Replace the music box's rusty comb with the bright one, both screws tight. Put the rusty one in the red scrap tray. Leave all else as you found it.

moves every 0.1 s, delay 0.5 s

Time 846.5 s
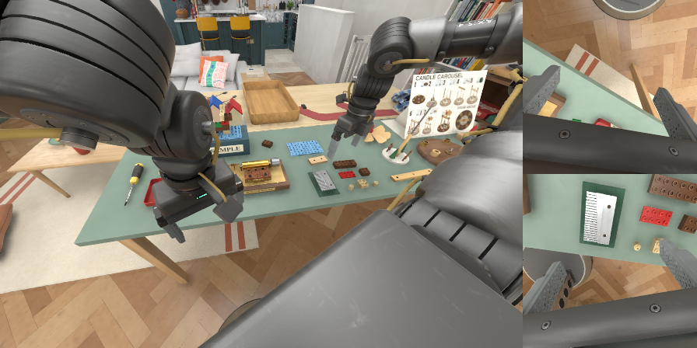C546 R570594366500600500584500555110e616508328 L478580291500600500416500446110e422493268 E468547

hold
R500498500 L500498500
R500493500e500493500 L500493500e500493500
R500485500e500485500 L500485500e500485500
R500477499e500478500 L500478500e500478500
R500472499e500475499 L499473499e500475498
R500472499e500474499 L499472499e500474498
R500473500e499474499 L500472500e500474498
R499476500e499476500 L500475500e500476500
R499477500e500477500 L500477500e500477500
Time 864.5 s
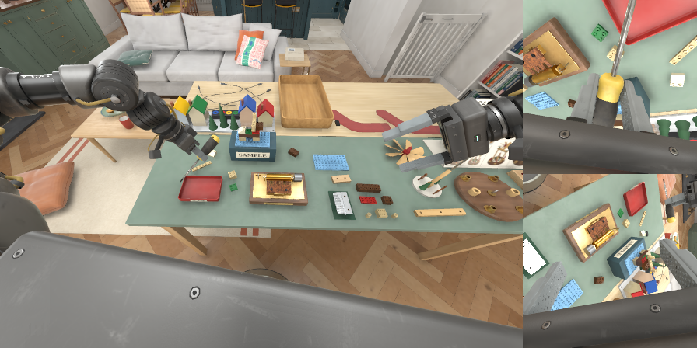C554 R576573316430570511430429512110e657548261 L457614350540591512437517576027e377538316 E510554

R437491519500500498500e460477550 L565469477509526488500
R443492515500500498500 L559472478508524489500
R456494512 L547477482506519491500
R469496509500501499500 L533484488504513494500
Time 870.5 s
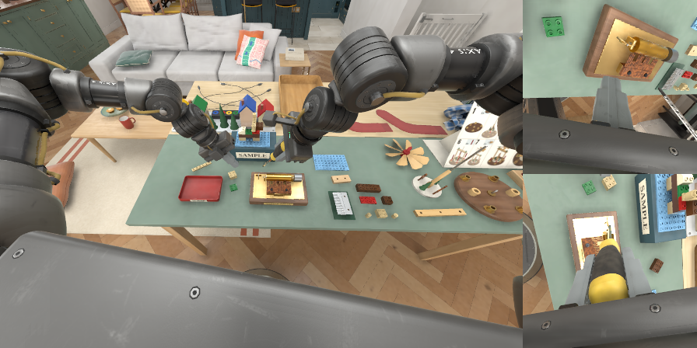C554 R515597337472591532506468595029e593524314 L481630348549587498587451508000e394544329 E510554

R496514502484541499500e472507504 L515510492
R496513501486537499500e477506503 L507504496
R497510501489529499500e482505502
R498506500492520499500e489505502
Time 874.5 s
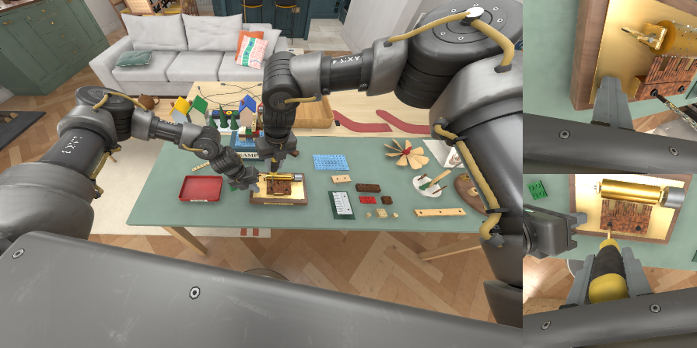C554 R513617340500600500594500533029e566526318 L499657341548588499588452498000e412563337 E510554

R500505501500433499500
R500505501500433500500e491486495
R501504501500432500500e490484494
R501504501500432500500e489486494
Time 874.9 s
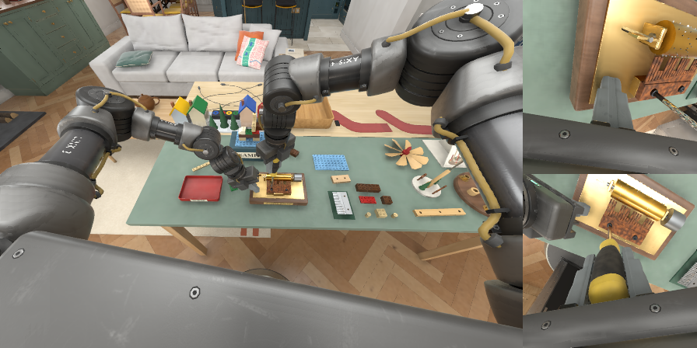C554 R513618340500600500564500577029e565523318 L499657341548588499588452498000e412563337 E510554

R500504501500432499500e494492496
R500504501500432499500e496497498
R501504501500433500500e499500500
R501504501500433500500e501502501
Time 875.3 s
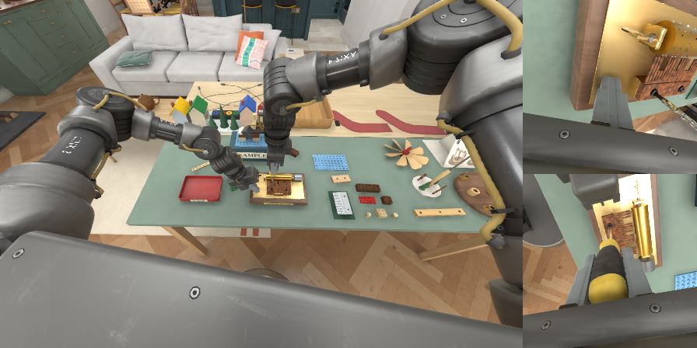C554 R513618340500600500481500598029e562517315 L499657341548588499588452498000e412563337 E510554

R501504501501432500500e501501501
R501504501501432500500e501502501
R501504501500433500500e501501500
R500504502500432500500e499501500
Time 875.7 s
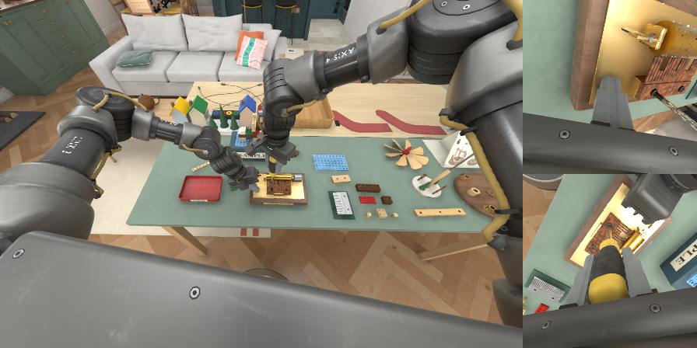C554 R513618340500600500412500548029e560515314 L499657341548587499587452498000e412563337 E510554

R500504501500433500500e499502501
R500504501500433500500e500502501
R500504501500433500500e501503501
R500504501500432500500e501503501
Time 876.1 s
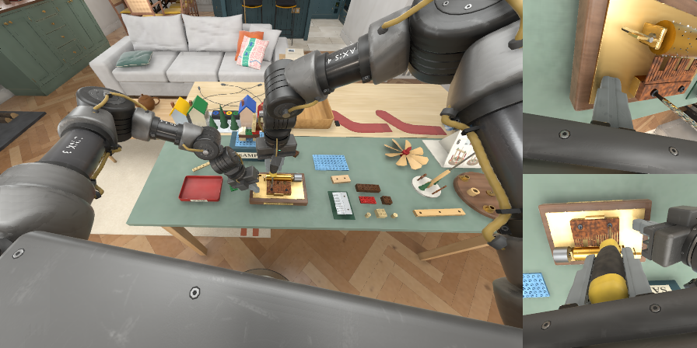C554 R513618340500600500408500462029e560515314 L499657341548588499588452498000e412563337 E510554

R500504501500433500500e500500500
R500503501500437501500e501502501
R500500501500458500500
R500496501500484500500
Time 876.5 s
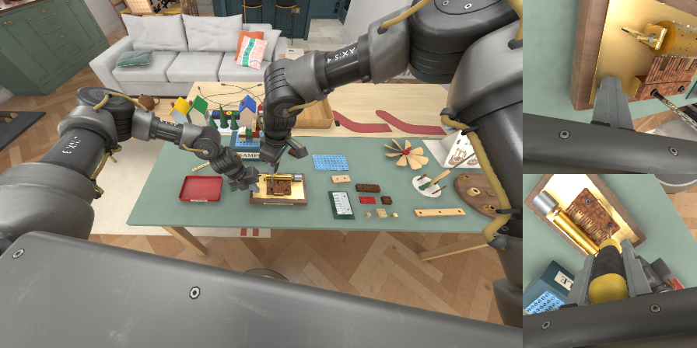C554 R513618340500600500482500402029e560514314 L499657341548588499588452498000e412563337 E510554

R500495501500520500500
R500496501500547501500
R501500501500563500500
R501501501500567500500
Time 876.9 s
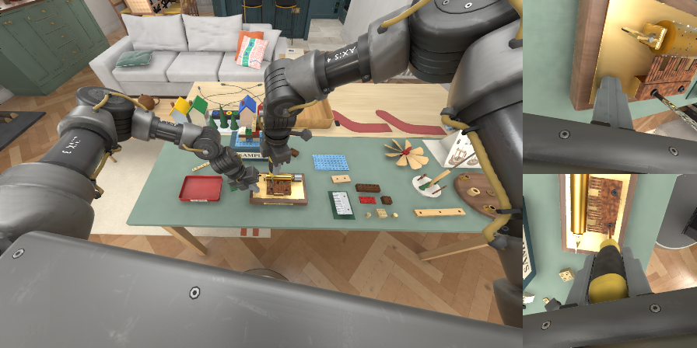C554 R513618340500600500547500412029e560514314 L499657341548588499588452498000e412563337 E510554

R500501501500567500500
R500500501500567500500
R500500501500567500500e505512504
R501500501500567500500
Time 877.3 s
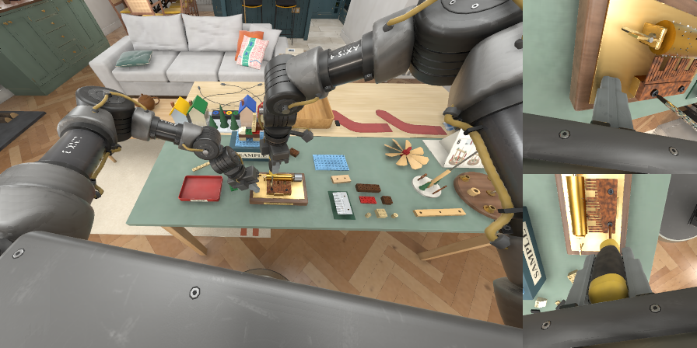C554 R513616340499600500501500400029e563517315 L499657341548588499588452498000e412563337 E510554

R501500501500567500500e504510503
R500501500500567500500e502507502
R500501501500568500500e500504501
R500501500500567500500e499498499
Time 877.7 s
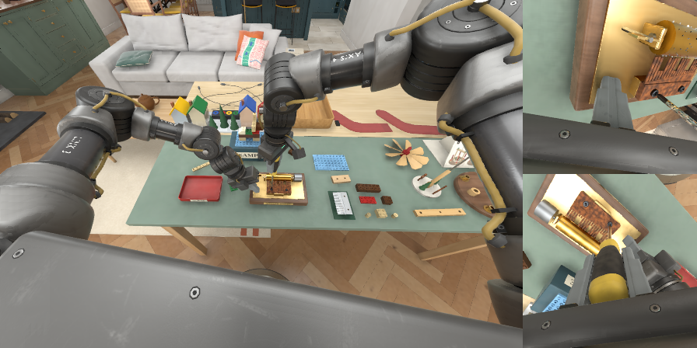C554 R513616340500600501423500436029e565523317 L499657341548588499588452498000e412563337 E510554

R500500501500568501500
R500500501500567500500e499497499
R501500501499567500500e499499500
R500500501499567500500e497495499
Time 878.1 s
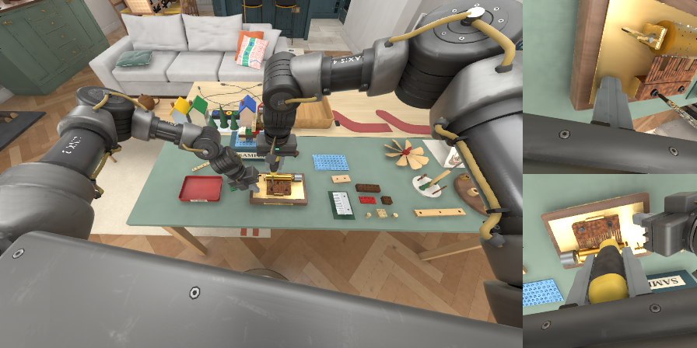C554 R513616340500600501402500519029e566526318 L499657341548588499588452498000e412563337 E510554

R500500501500568500500e501501500
R500501501500567500500e500500500
R500501501500567500500e500500500
R501500501500567500500e500499500
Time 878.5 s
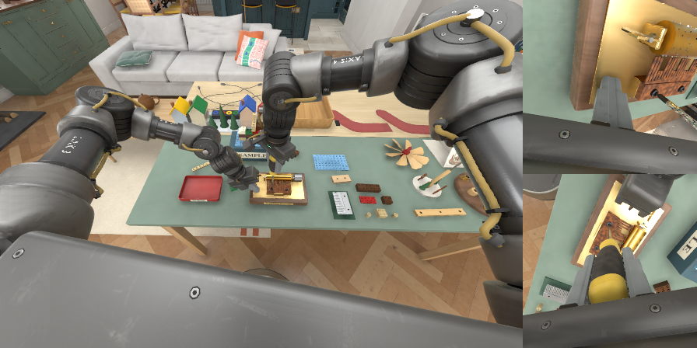C554 R513616339501600501454500589029e566525318 L499657341548588499588452498000e412563337 E510554

R500500501500566500500
R500500501500563500500e504509502
R500501501500543501500
R501500501500520500500
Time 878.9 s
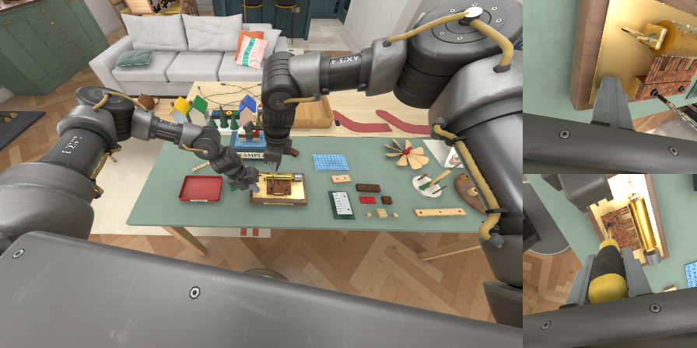C554 R513617339501600500541500591029e566526318 L499657341548588499588452498000e412563337 E510554

hold
hold
hold
R500504501500497500500
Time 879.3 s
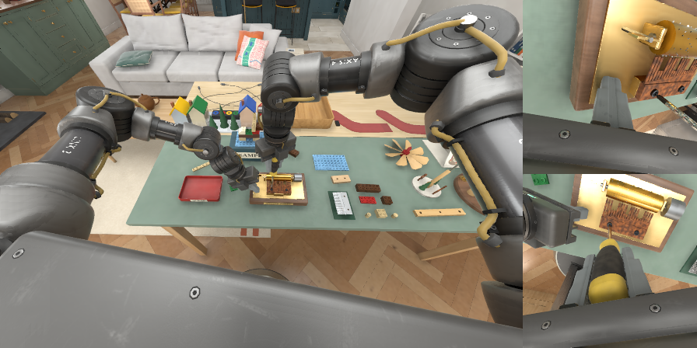C554 R513616340500600500593500536029e566528319 L499657341548588499588452498000e412563337 E510554

R500508501500491500500
R500507501500472500500
R500504501500451500500
R500503500500437500500e496485496
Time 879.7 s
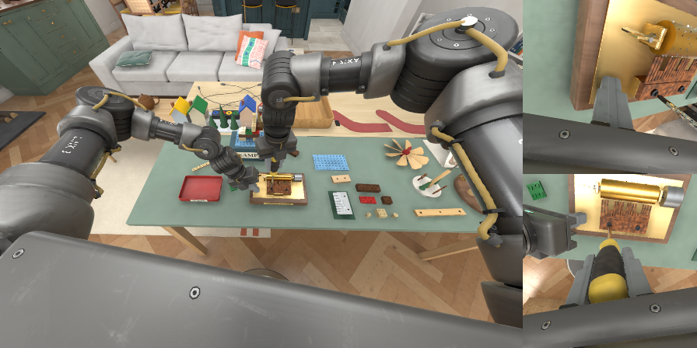C554 R513616340501600500595499532029e567528319 L499657341548588499588452498000e412563337 E510554

R500503500500433500500
R500503501500432500500
R500503501499433500500
R500503501499433500500e491485495
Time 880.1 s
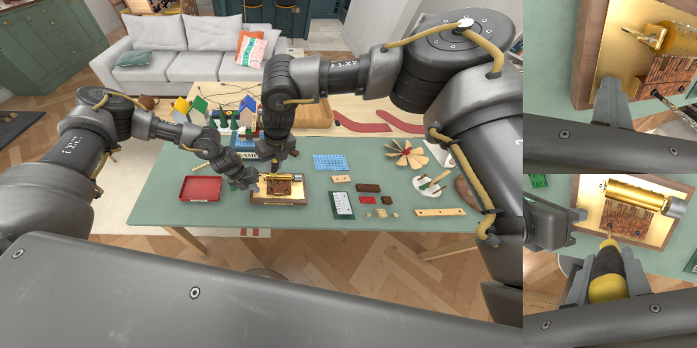C554 R513618340500600500572500569029e566528319 L499657341548588499588452498000e412563337 E510554

R500503501500432500500
R500503500500433500500
R500503500500432500500
R500503501500433500500
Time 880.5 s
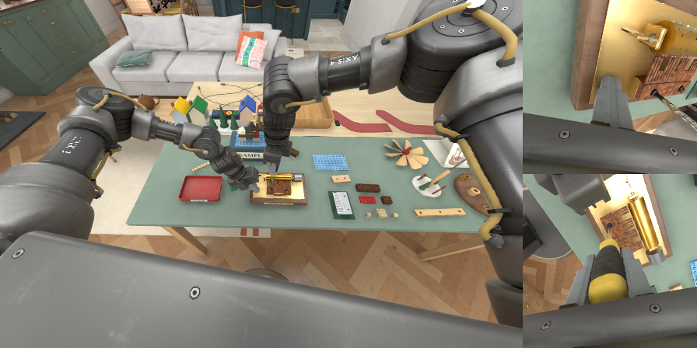C554 R513618340500600500503500600029e564522317 L499657341548588499588452498000e412563337 E510554

R501503501500432500500e495495497
R501503501500433500500e499501500
R501503501500433500500e502504502
R501503501500432500500
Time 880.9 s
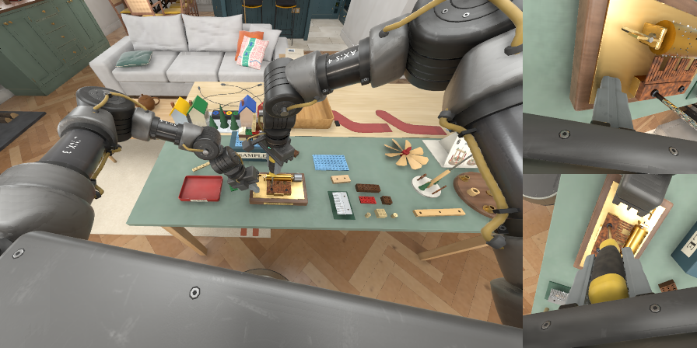C554 R513618340500600500425500566029e561516315 L499657341548588499588452498000e412563337 E510554

R501503501500432500500e499500500
R500503501500433500500e499501500
R500503501500433500500e500503501
R500503501500433500500e501503501
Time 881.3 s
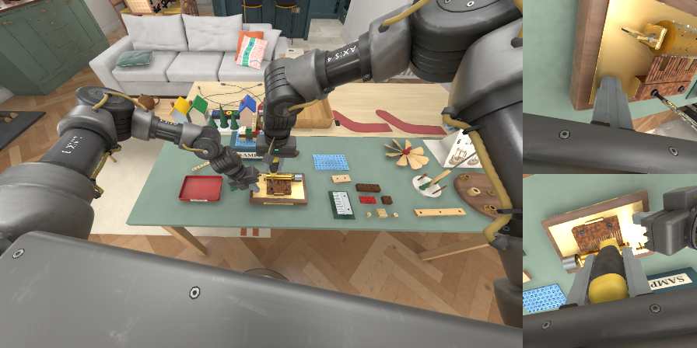C554 R513618340500600500401500483029e560515314 L499657341548588499588452498000e412563337 E510554

R500503501500433500500e500502501
R500503501500433500500e500500500
R500502502500437500500e502502501
R500499501500458500500
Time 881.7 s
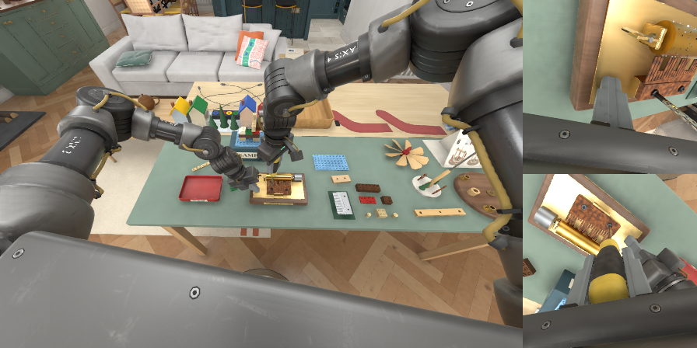C554 R513618340500600500451500413029e560514314 L499657341548588499588452498000e412563337 E510554

R500496501500484500500
R501496501500520501500
R501497501500548501500
R501500501499563500500
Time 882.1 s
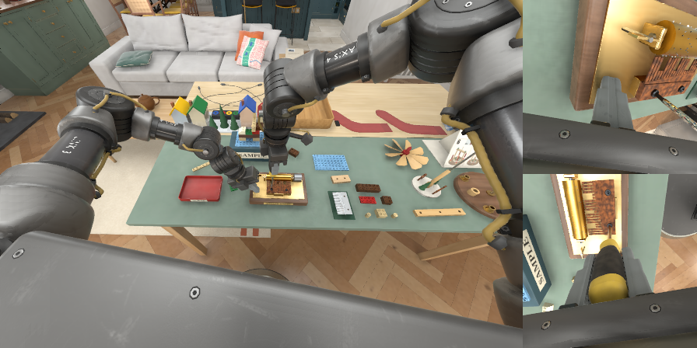C554 R513618340500600500535500406029e560514314 L499657341548588499588452498000e412563337 E510554

R500500502499566500500
R500501501500566500500
R500500501500568500500
R500501500500567500500e504512504
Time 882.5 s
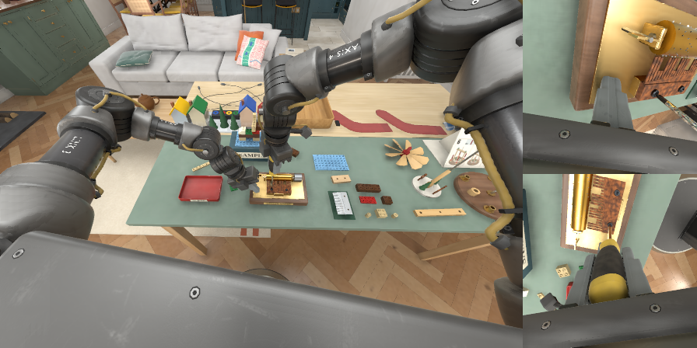C554 R513616339500600500523500403029e562515315 L499657341548587499587452498000e412563337 E510554

R500501501500567500500
R500500501500567499500
R500500501499567500500e501507502
R501500501500567500500e500501500
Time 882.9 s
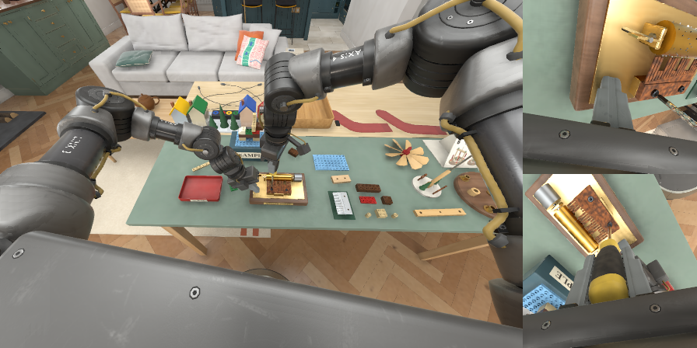C554 R513616339500600500439500421029e565522317 L499657341548588499588452498000e412563337 E510554

R501501501500567500500e499496499
R500501500500566500500e500500500
R500500501500568500500e499499500
R500500501500567500500e500500500
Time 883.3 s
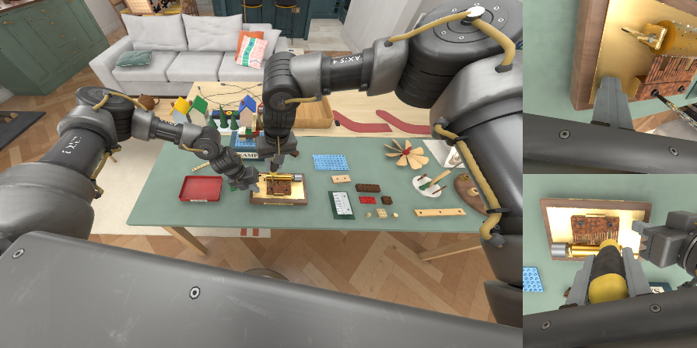C554 R513616339500600500400500497029e566526318 L499657341548588499588452498000e412563337 E510554

R500500501500567500500e499500500
R500501500499567500500e500500500
R500501501499567500500e500500500
R501500501500567500500e501500500
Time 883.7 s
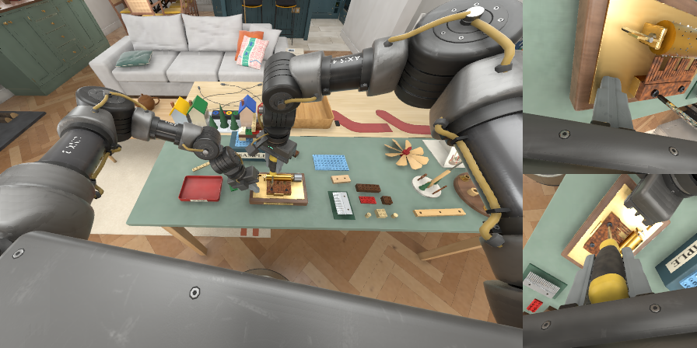C554 R513616339500600500436500576029e566526318 L499657341548588499588452498000e412563337 E510554

R500500501500568500500e501501500
R500500501500568500500
R500500501500562500500e501501500
R501500501500543500500
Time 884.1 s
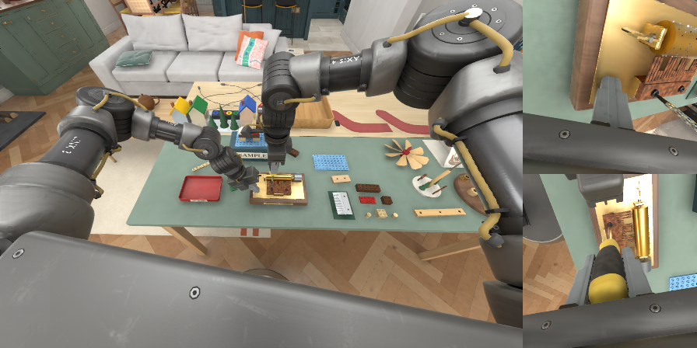C554 R513617339500600500518500598029e566526318 L499657341548588499588452498000e412563337 E510554

hold
hold
R500501501500500500500
hold
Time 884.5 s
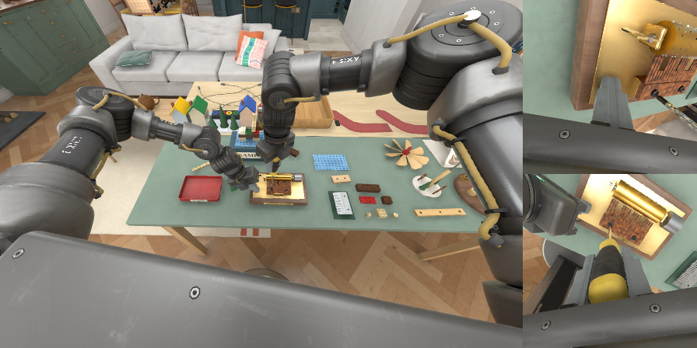C554 R513616339500600500588500548029e566527318 L499657341548588499588452498000e412563337 E510554

hold
R500504501500498500500e499499500
R500507501500492500500e498499500
R500506501500472500500e497496499
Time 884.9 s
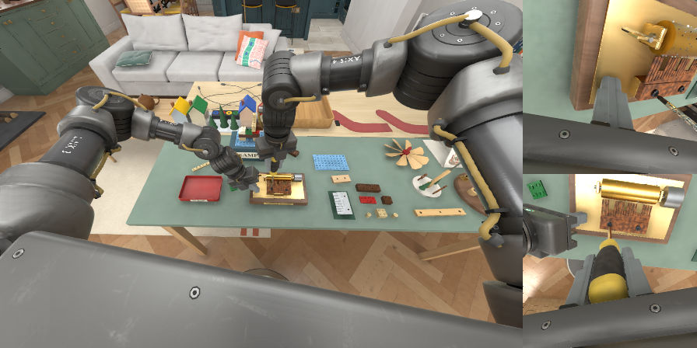C554 R513616339500600500594500533029e566527318 L499657341548588499588452498000e412563337 E510554

R500503501500451500500e496490497
R500503501500437500500
R500503501500433500500
R500503501500433500500e493485495
